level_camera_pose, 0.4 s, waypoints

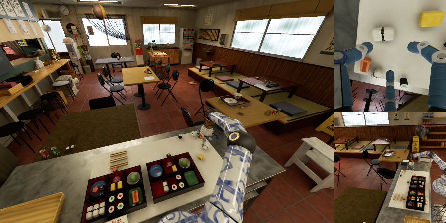R 271 701 672, -3 100 8, -99 -2 -15, 69, tips 0 -43 147, 37 21 147, -37 21 146. Base. Camera 1597, 0 55 84, 100 0 0
R568675418497600508401498485069t500500500i500500500m500500500 B500500500

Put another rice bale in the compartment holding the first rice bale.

R571682421497600508401499484070
